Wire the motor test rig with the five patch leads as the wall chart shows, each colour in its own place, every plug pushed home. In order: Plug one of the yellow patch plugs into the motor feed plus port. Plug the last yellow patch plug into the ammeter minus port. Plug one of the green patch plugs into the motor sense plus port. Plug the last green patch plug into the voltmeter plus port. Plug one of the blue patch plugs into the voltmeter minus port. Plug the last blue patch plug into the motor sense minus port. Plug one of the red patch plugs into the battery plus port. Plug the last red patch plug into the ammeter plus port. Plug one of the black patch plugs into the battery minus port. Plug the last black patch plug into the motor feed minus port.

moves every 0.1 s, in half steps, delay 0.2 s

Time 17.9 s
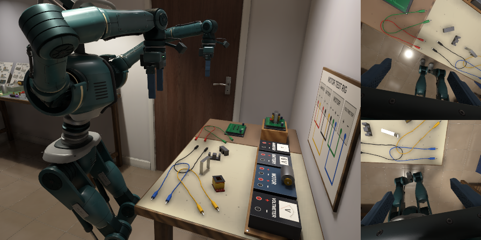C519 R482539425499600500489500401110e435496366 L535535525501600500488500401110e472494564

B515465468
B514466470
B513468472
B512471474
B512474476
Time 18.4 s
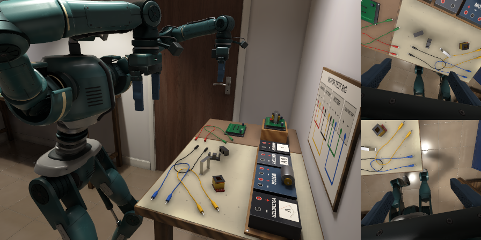C519 R479539393499600500477500403110e426496341 L545535486501600500476500403110e487494533

B511476479
B509479481
B508482484
B506485487
B505489490
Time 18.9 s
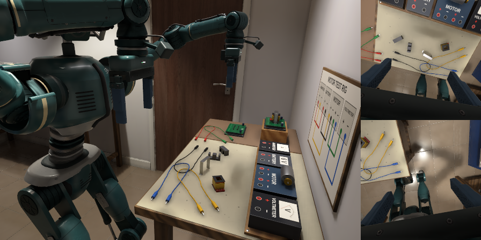C519 R476539371499600500468500405110e418496324 L549535458501600500468500405110e495494510

B503492493
B502496496
hold
hold
hold
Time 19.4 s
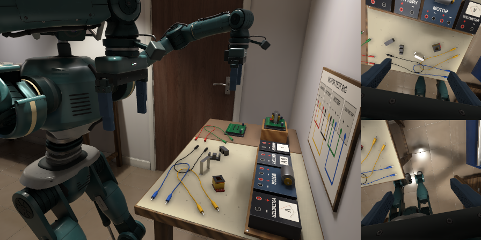C519 R473539362499600500465500406110e414496317 L549535446501600500464500407110e498494500

hold
hold
R492500480 L481512482505516495460
R484500458 L465528462510534490460
R475500438 L458538455515548485460
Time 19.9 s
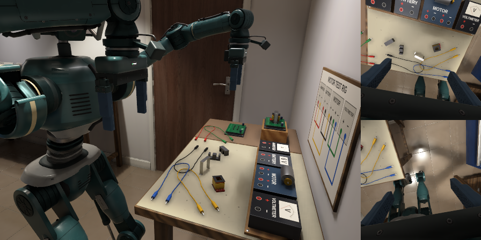C519 R473539363499600500465500406110e414496317 L549535447501600500464500407110e498494500

R471500429 L463544460518558479460e495492493
R472500427 L470546468518562479460e495490493
R473500429 L475544473518564479460e497494493
R476500434 L478542475520566480460e499498494
R479500443 L480538476521564478500e499498494
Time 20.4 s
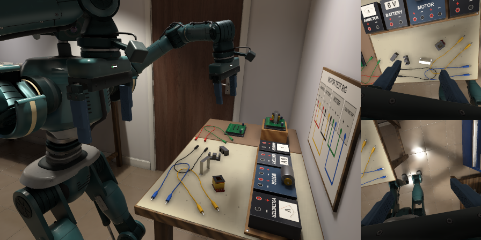C519 R467538346499600501465500406110e403503311 L540546437519598510428521433070e497492499

R482500456 L482536476518564479500e501498496
R488500469 L484536478518564479500e500500498
R495500485 L486536479520564480500e500502498
L486534479520564480500e502502498
R500500498 L486532479518564479500e502504502
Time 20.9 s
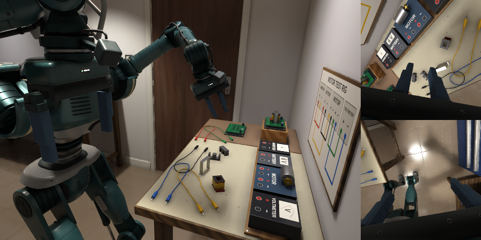C519 R462538332499600501465500406110e395509308 L535556430545589509411546492030e497491497

L486532479518564479500e504506503
L488534479521564478500e506508503
L488534477521566478500e506508503
L486534477518566479500e507514507
L484532477518564479500e517532518
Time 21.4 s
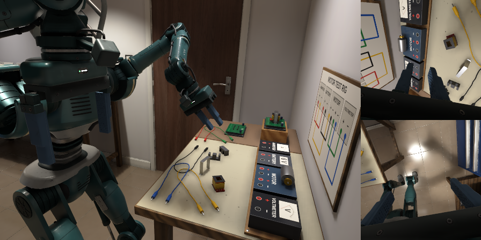C519 R461538331499600500465500406110e395509307 L531565424563577491437558551030e498493497

L484534478520564480500e520540520
L486536477520564480500e522546525
L487536475518564479500e521554529
L482538476518566479500e517554530
L482538476519566477500e513552527
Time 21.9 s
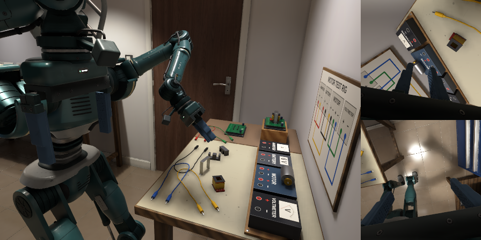C519 R461538331499600500465500406110e395509307 L527575417564568466492551586030e502501501

L482540476519564477500e512550523
L480544476518564479500e509540514
L478548475520564480500e509532506
L478552475521566478500e508526491
L478556475518564479500
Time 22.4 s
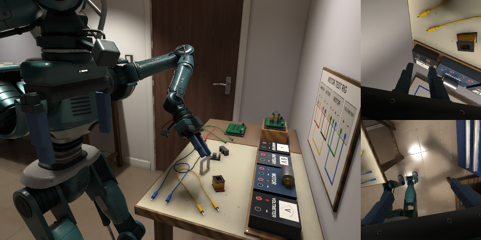C519 R461538331499600500465500406110e395509307 L523586411549565442554530579030e506514507

L478562477518556481500
L480562480516548483500
L484558487511536488500
L491548492505522493500
L496528497502510498500
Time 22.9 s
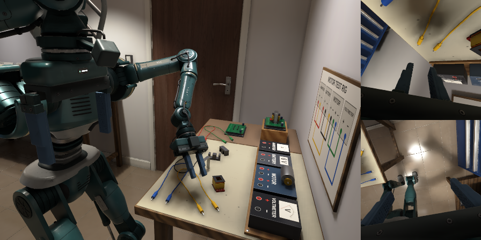C519 R461539331499600500465500406110e395509307 L517602404527569433591504541030e508518500

hold
L500500500
hold
L500502498
L503512486
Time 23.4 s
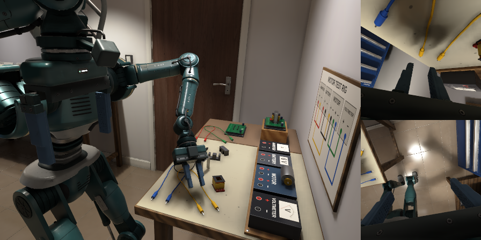C519 R461539331499600500465500406110e395509307 L516609403522571433595500531030e509522497

L505526473
L509538465
L509546465
L507544475
L505538485
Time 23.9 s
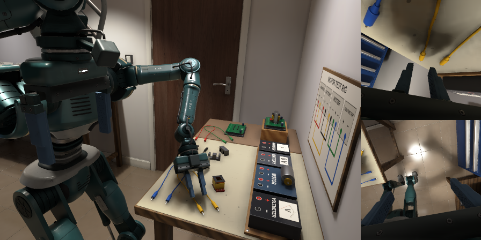C519 R461539331499600500465500406110e395509307 L517616397522571433595500531030e511527492

L504530493500500498500
L500520498
L500510500
hold
hold
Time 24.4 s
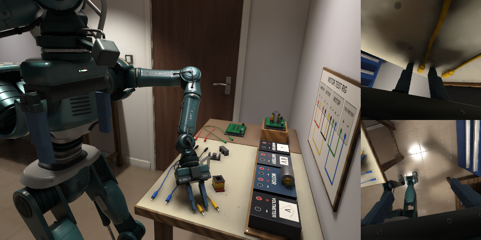C519 R461538332499600500465500406110e395509307 L518623394522570432595499531030e511535488

L500506500
L500504500502500502470
R500500500
hold
hold
hold
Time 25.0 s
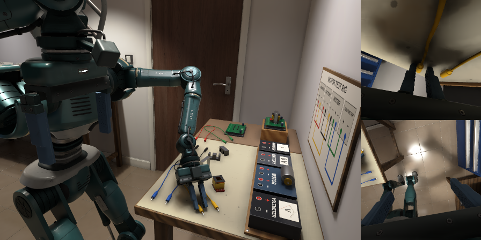C519 R461539331499600500465500406110e395509307 L518623394522571433595499531015e511535488

hold
L494500499
L486478499
L478452500
L462430505496496507500
L448418514490490518500
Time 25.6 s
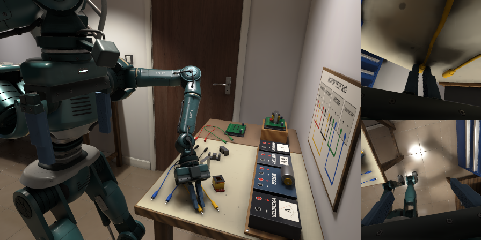C519 R461539331499600500465500406110e394509307 L517621394522571433595500531010e511533488

L442408523486484530500
L443400530482478539500
L447396532480472549500
L453394533481468555500
L461394533484462562500e464450579
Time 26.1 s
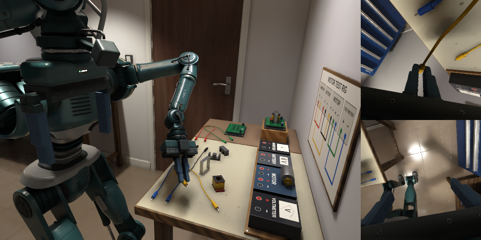C519 R461539331499600500465500406110e394509307 L503598399516568428589523541010e509520500

L467398532487458565500
L474408530494458562500
L481414525499460559500
L486422520502460553500e449438529
L491428517507462548500e471486535
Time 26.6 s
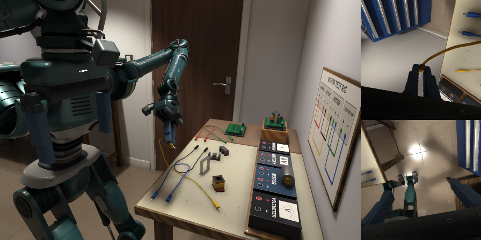C519 R461539332499600500465500406110e394509307 L493571408506563423544568559010e498505518

L493432517509464547500e483506533
L492424519513458547500e481492523
L491416517519452551500e476470508
L493410513523450549500e471454490
L498408512525450548500e472446478
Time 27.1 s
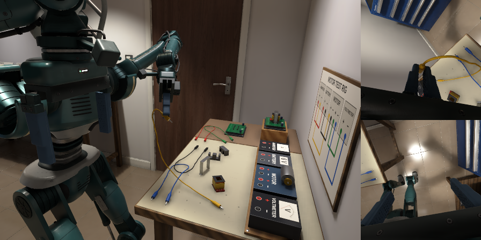C519 R461538332499600500465500406110e394509307 L490550413504570429485571569010e489497526

L500404508528450542500
L503400505531452537500e488452449
L506394499534454533500e499462433
L511390494535456527500e504464417
L514394491531462518500e503468411
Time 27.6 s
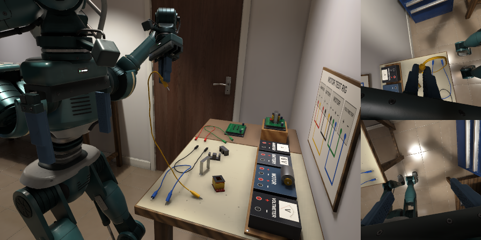C519 R461539332499600500465500406110e394509307 L489524416500586449429536561010e483484519

L515404487524470513500e499472414
L517420485517478507500
L517438487511484504500
L512466492506492501500
hold
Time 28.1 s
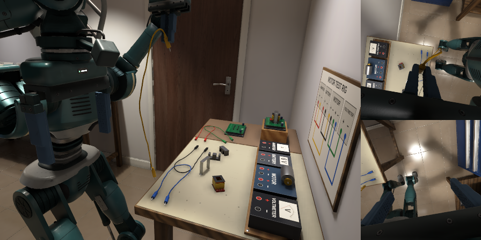C519 R461538331499600500465500406110e394509307 L492497414496596471409508540010e482476498

hold
hold
hold
hold
L502500498
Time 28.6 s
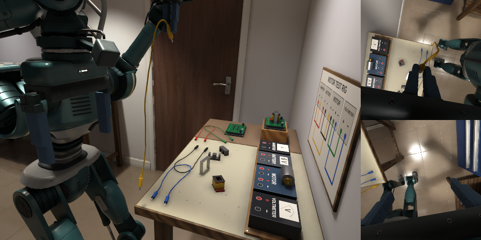C519 R461538331499600500465500406110e394509307 L493492413497596474408507537010e481474493

hold
hold
hold
hold
hold
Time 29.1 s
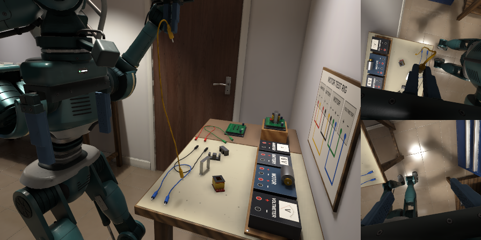C519 R461539331499600500465500406110e394509307 L493492413497596474408507537010e481474493

hold
hold
hold
hold
hold
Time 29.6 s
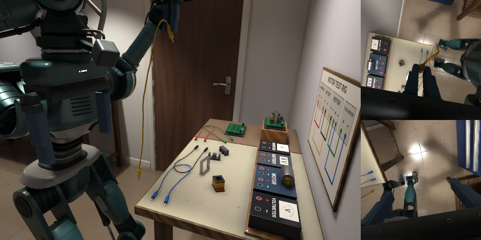C519 R461539331499600500465500406110e394509307 L493492413497596474408507537010e481474493

hold
hold
hold
hold
hold
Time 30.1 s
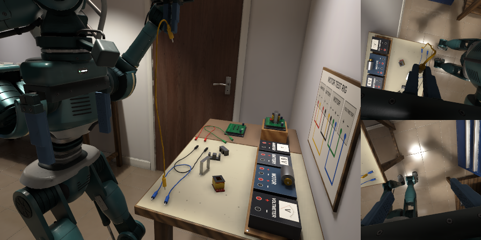C519 R461539331499600500465500406110e394509307 L493492413497596474408507537010e481474493

hold
hold
hold
hold
hold
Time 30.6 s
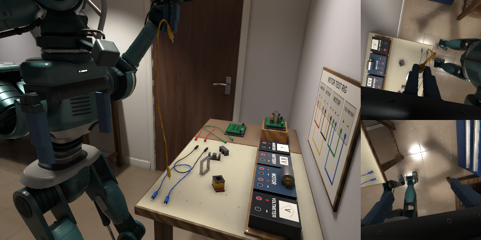C519 R461539331499600500465500406110e394509307 L493492413497596474408507537010e481474493

hold
hold
hold
hold
hold
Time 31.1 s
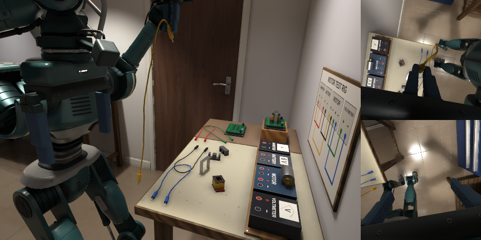C519 R461539331499600500465500406110e394509307 L493492413497596474408507537010e481474493

hold
hold
hold
hold
hold
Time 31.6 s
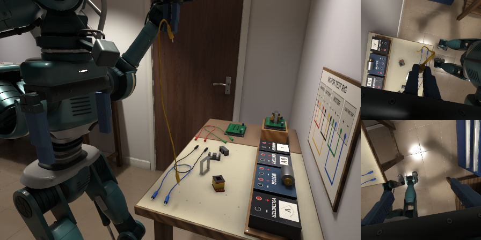C519 R461539331499600500465500406110e394509307 L493492413497596474408507537010e481474493

hold
hold
hold
hold
hold
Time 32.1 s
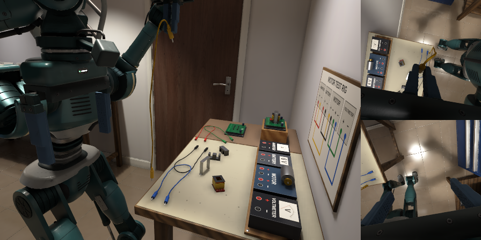C519 R461539331499600500465500406110e394509307 L493492413497596474408507537010e481474493

hold
hold
hold
hold
hold
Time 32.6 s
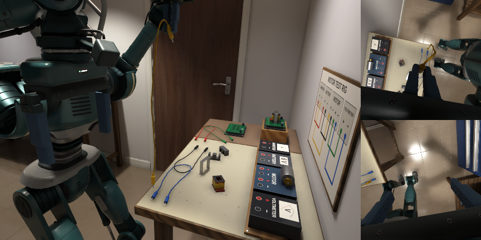C519 R461539331499600500465500406110e394509307 L493492413497596474408507537010e481474493

hold
hold
hold
hold
hold
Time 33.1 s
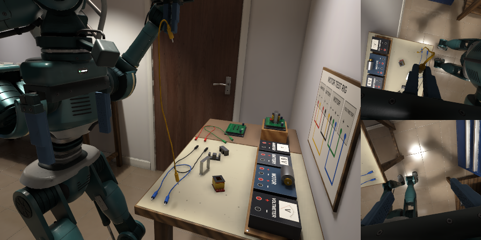C519 R461539331499600500465500406110e394509307 L493492413497596474408507537010e481474493

hold
hold
hold
hold
hold
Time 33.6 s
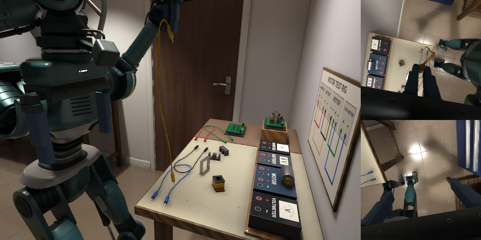C519 R461539331499600500465500406110e394509307 L493492413497596474408507537010e481474493

hold
hold
hold
hold
hold
